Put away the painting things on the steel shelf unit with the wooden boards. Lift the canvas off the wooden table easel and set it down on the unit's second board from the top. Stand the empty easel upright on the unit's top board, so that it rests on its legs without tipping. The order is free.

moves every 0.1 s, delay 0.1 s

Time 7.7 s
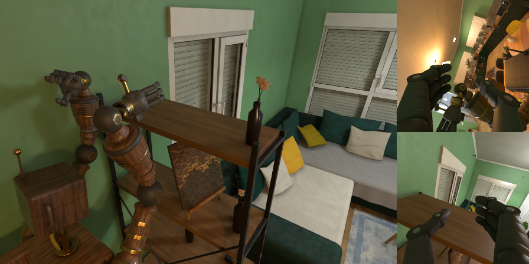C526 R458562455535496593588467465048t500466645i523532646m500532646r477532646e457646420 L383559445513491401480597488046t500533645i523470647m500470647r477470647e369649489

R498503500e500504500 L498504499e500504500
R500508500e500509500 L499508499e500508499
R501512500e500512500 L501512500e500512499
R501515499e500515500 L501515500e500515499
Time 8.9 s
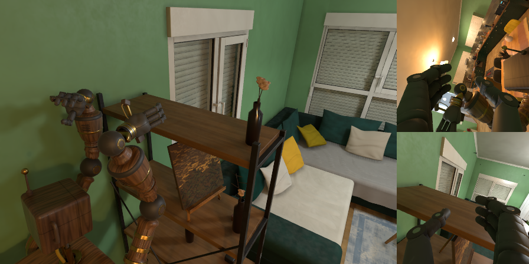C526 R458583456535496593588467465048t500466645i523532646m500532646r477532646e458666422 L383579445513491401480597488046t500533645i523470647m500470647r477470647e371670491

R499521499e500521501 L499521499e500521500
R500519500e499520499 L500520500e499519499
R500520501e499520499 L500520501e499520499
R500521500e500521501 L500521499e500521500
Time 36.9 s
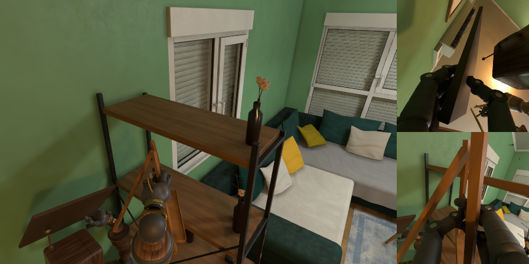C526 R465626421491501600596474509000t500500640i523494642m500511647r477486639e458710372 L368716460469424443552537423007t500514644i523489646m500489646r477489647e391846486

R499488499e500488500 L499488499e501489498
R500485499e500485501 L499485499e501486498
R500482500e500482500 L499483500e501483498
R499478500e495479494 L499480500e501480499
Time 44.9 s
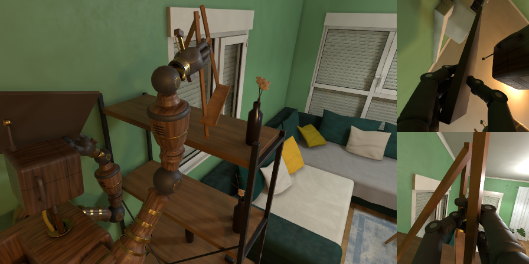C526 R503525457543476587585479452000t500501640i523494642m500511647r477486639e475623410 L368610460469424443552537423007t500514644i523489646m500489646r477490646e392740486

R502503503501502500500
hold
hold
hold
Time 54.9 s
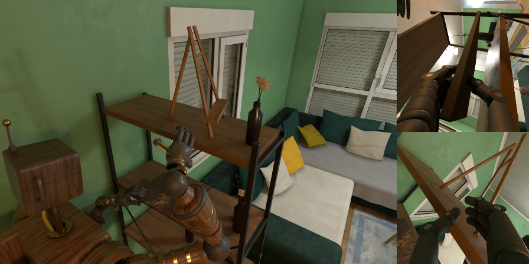C526 R485598443503483598563424485008t500486645i523513647m500512646r477513647e518686394 L431709488596472494528596494007t500515645i523489647m500490646r477490646e334780438

L502498501503496503500t500475488i500519490m500517491r500515493
L500499500502498501500
hold
hold
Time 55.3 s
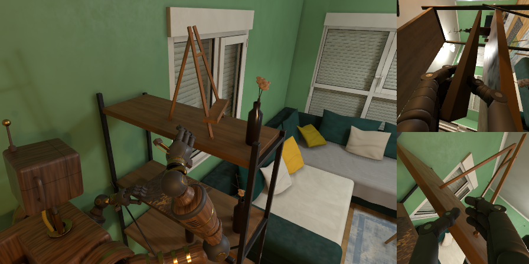C526 R485598443503483598563424485008t500486645i523513647m500512646r477513647e518686394 L432709488597476498524597499007t500515645i523489646m500490646r477490646e338780438

hold
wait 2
L500498499
hold
hold
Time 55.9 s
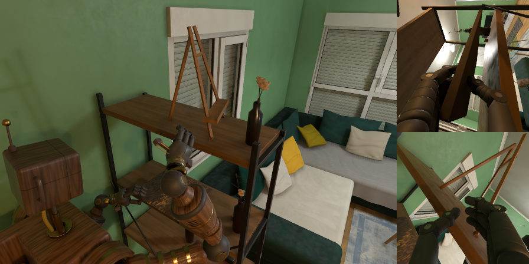C526 R485598443503483598563424485008t500486645i523513647m500512646r477513647e518686394 L432709488597476498524597499007t500514645i523489646m500490646r477490646e338780438

hold
L500504500
L501510501
L500514500501500501500
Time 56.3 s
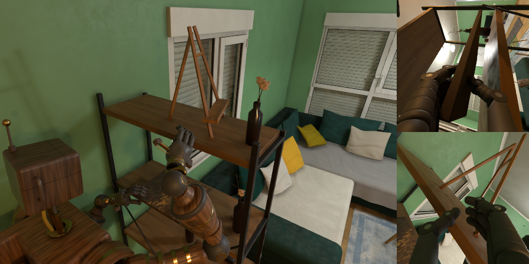C526 R485598443503483598563424485008t500486645i523513647m500512646r477513647e518686394 L432710488597476498524597499007t500514645i523489646m500490646r477490646e337780437

L499517499501500503500
L499519500500500505500
L500517500500500507500
L500515499501500507500
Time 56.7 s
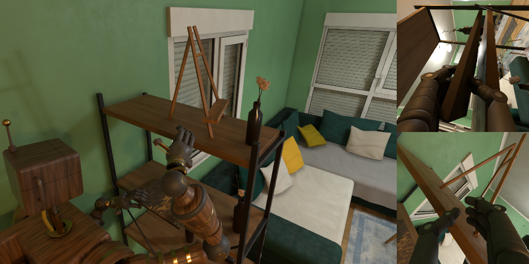C526 R485598443503483598563424485008t500486645i523513647m500512646r477513647e518686394 L432717489598482498518598499007t500514644i523489646m500490646r477490646e334780435

R499501500 L500513499501500507500
R495507500499497500500 L500510500500500507500
R491513502498494501500 L500507500500500507500t500481491i500513493m500513494r500511495
R487519503497492502500 L500505499500500506500t500493498i500504499m500504499r500504499
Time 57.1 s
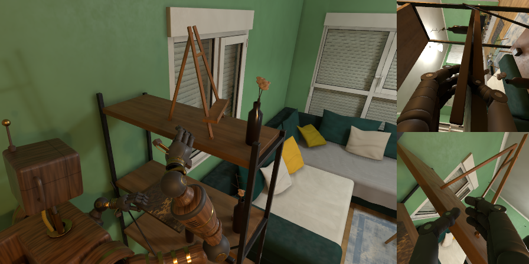C526 R483599443501483599563424486008t500486645i523513647m500512646r477513647e518687393 L432724489600493498507600500007t500515645i523491646m500491645r477490646e332779436

R484523504497490503500 L500502500500500504500t500500499i500499501m500499501r500499501
R482527505497488503500 L500500500500500502500t500501499i500497500m500497500r500497500
R481530507496486504500 Lt500501499i500496500m500496500r500496500
R479534508495485505500 Lt500502499i500495500m500495500r500495500
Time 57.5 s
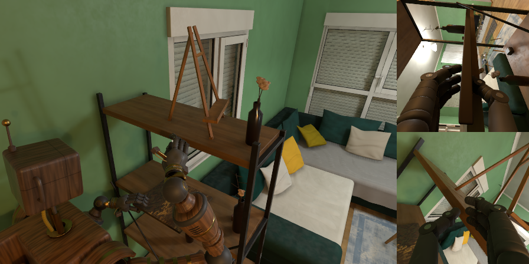C526 R476609445488488598567426499008t500486645i523513647m500512646r477513647e520694387 L432725489600500498500600500012t500519646i523489646m500489646r477489646e333779438

R477537508494484506500 Lt500510499i500486500m500487500r500487500
R477538509494484507500 Lt500517499i500483501m500483501r500483501
R478539509494484507500
R478539508493484508500 Lt500507500
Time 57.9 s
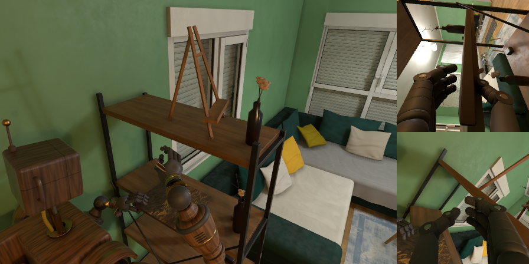C526 R466626449466493594571433521008t500486645i523513647m500512646r477513647e520707378 L432725488600500498500600500032t500527645i523477646m500478646r477478646e333779438

R479540507493484508500 L500501499500501500500t500501500
R480540506494484509500 L499501493500503500500i500498500m500498500r500498500
R480540505494485510500 L498502486500507500500t500498500
R480541503494485510500 L495501476500512500500
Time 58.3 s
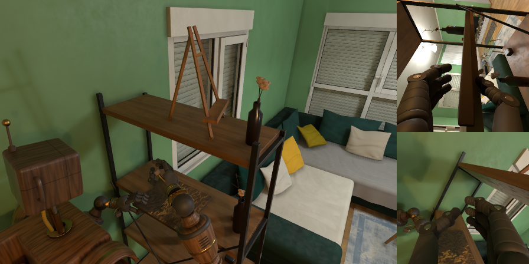C526 R457643452445496583571446544008t500486645i523513647m500512646r477513647e516721374 L432725487600500496500600500046t500534645i523470647m500470647r477470647e333779437

R481542502495485510500 L492501467500515500500
R481544501495486511500 L489501461500518500500
R481545500494487511500 L486503459500519500500
R481547499494487511500 L484513463501516502500
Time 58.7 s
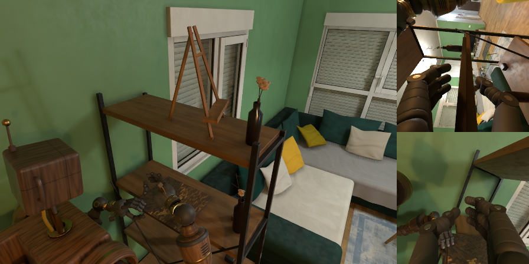C526 R448662453429492570567462564008t500486645i523513647m500512646r477513647e506741371 L429726473597500475500600500046t500533645i523469647m500469647r477469647e331779435

R481549499495488512500 L484524470502512504500
R481550498496490512500 L487537479503508506500
R482551497496493512500 L491547487503505507500
R483552498495497511500 L494552493504503508500
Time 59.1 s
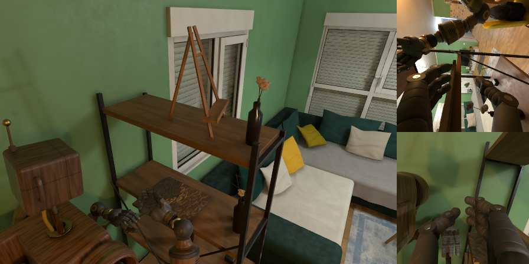C526 R440684452420482557560479577008t500486645i523513647m500512646r477513647e483764369 L423737460590506458495600503046t500533645i523469647m500469647r477469647e325778427

R485551500495501509500 L496553497504501509500
R487549504495506507500 L496553500504500509500
R490546507495510506500 L496552502505500508500
R493538508496511503500 L496549502504500507500
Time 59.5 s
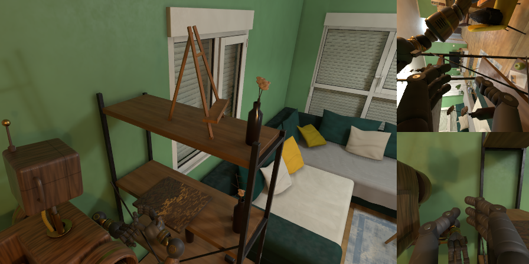C526 R433706452424474560563493577008t500486645i523513647m500512646r477513647e450777358 L421760458588519456483598508046t500533645i523469647m500469647r477469647e320777419

R497530508496512501500 L497542502503500507500
R500523508496511500500 L498532501503500505500
R501517506497510499500 L500521501502500503500
R501511505498508498500 L500510501
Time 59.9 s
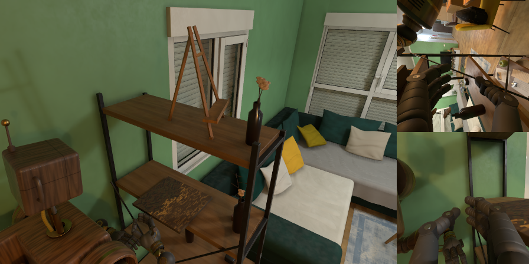C526 R431720456437475573576500565008t500486645i523513647m500512646r477513647e427778351 L419779459585529457474596513046t500533645i523469647m500469647r477469647e319776416

R501508504498505499500
R500504502499503499500
hold
R500500499500500500500
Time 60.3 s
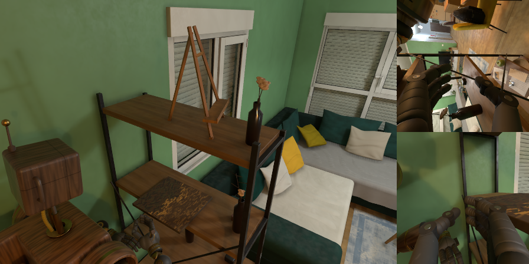C526 R432724458443478579581500558008t500486645i523513647m500512646r477513647e420777350 L419782459585530457473595514046t500533645i523469647m500469647r477469647e319776416

hold
R501500500
R502499504
R504499507500501500500
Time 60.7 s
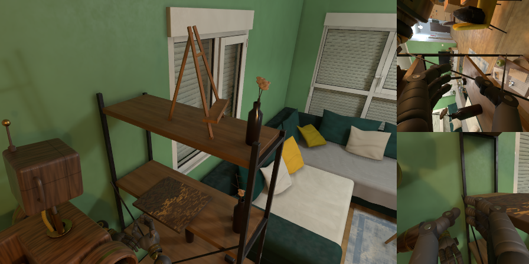C526 R432724457443478579581500558008t500486645i523513647m500512646r477513647e420777350 L419782459585530457473595514046t500533645i523469647m500469647r477469647e319776416

R505499508 L500500500
R505499508500501500500
R506500509500501500500
R508500511500502500500
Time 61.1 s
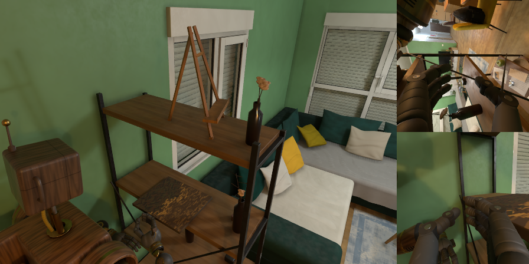C526 R434724461444478580582500557008t500486645i523513647m500512646r477513647e421778354 L419782459585530457473595514046t500533645i523469647m500469647r477469647e319776416

R510499514500502500500
R512500517500502500500
R513500519500503500500m500501500
R513500519500503500500
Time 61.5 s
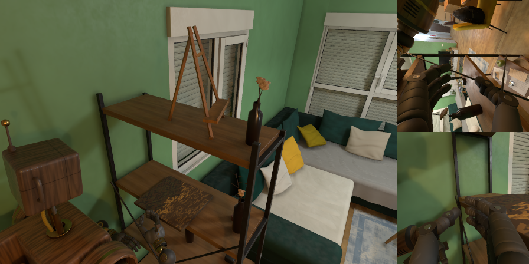C526 R438724467446477581583500555008t500486645i523513647m500512646r477513647e424779360 L419782459585530457473595514046t500533645i523469647m500469647r477469647e319776416

R511499516500502500500
R509499513500502500500
R507500511
R505500508500501500500
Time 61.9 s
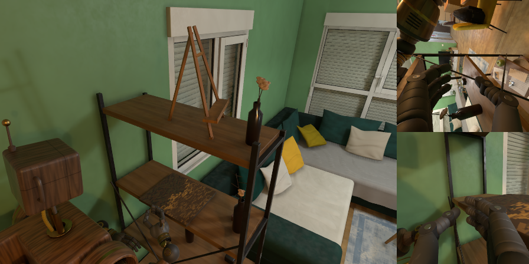C526 R443724474449477583585500552009t500486645i523513647m500513646r477513647e426779367 L419782459585530457473595514046t500533645i523469647m500469647r477469647e319776416

R503500505
R502500503
hold
Rm500501501
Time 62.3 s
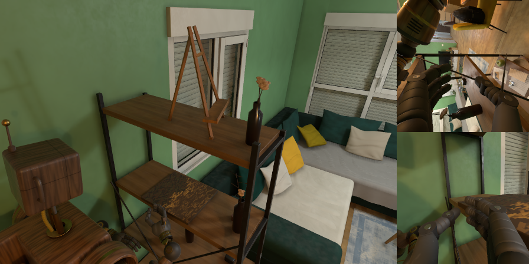C526 R445724477450477584586500551009t500486645i523513647m500512646r477513647e427779370 L419782459585530457473595514046t500533645i523469647m500469647r477469647e319776416

hold
hold
R497499495t500491500i500508500m500508500r500508500
R493499489500498500500t500489500i500510500m500509500r500510500
R489502482500495500500t500491500i500509500
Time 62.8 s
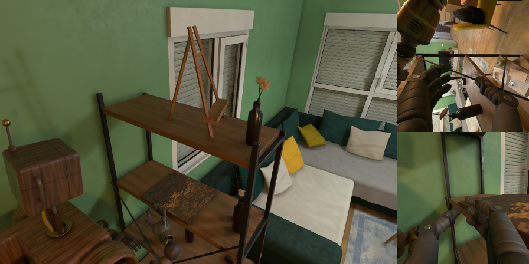C526 R444724476450477584586500551012t500484645i523514647m500515647r477514647e427779369 L419782459585530457473595514046t500533645i523469647m500469647r477469647e319776416

R486504477500492500500
R485507474500491500500
R486510473500491500500
R488513475500491500500
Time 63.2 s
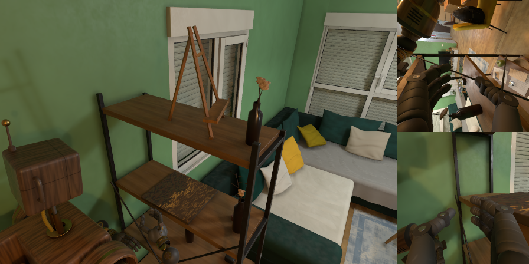C526 R439726467442478578580500560028t500476645i523523647m500522647r477522647e428779360 L419782459585530457473595514046t500533645i523469647m500469647r477469647e319776416

R490514479500492500500
R493512485500495500500
R496509490500497500500
R498505495
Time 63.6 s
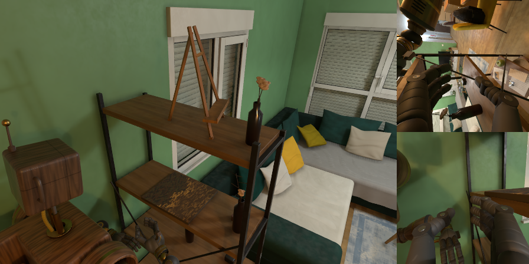C526 R434731457434478572573500568029t500476645i523523647m500522647r477522647e431778349 L419782459585530457473595514046t500533645i523469647m500469647r477469647e319776416

hold
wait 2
R500500500
hold
R500501501
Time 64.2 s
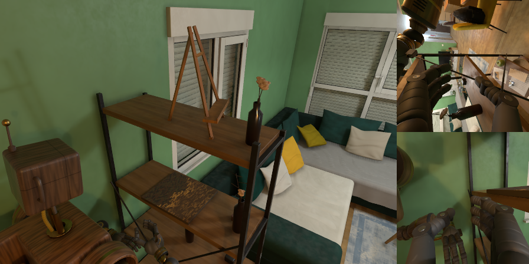C526 R434733456433478571573500569029t500476645i523523647m500522647r477522647e431778347 L419782459585530457473595514046t500533645i523469647m500469647r477469647e319776416

hold
hold
hold
hold
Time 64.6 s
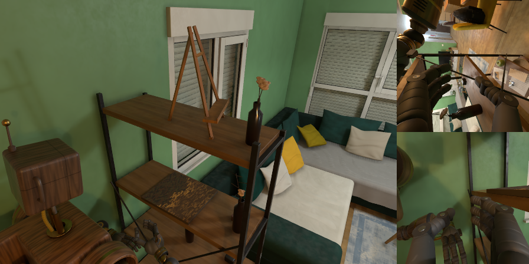C526 R434733456433478571573500569029t500476645i523523647m500522647r477522647e431778347 L419782459585530457473595514046t500533645i523469647m500469647r477469647e319776416

hold
hold
hold
hold
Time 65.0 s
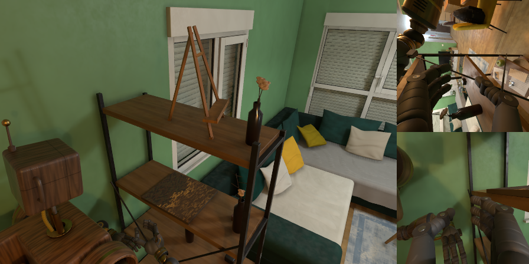C526 R434733456433478571573500569029t500476645i523523647m500522647r477522647e431778347 L419782459585530457473595514046t500533645i523469647m500469647r477469647e319776416

hold
